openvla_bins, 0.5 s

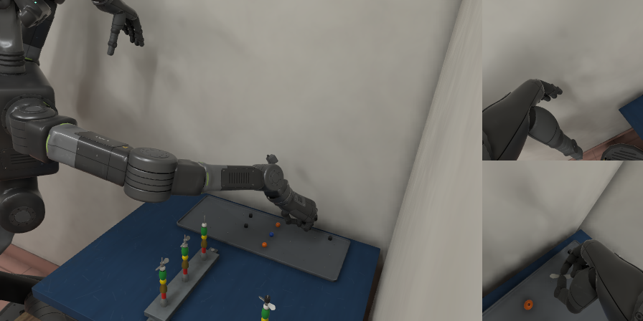R 164 183 1104, 0 75 66, 100 4 -4, 0, tips 17 36 106, 19 54 108, 7 43 68, -10 41 60, -21 40 55. L -313 -311 1060, -11 84 53, -44 44 -78, 96, tips 15 12 123, 21 -106 124, 4 -106 125, -13 -107 122, -28 -104 102. Base. Camera 693, 6 -89 -45

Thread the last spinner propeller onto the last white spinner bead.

59 105 76 126 180 157 0 129 128 129 128 128 128 128 129 127 128 128 128 128 128 128 128 128 128 128 128 128 255 128 128 128 128 128 128 128 128 128 128 128 128 128 128 128 128 128 128
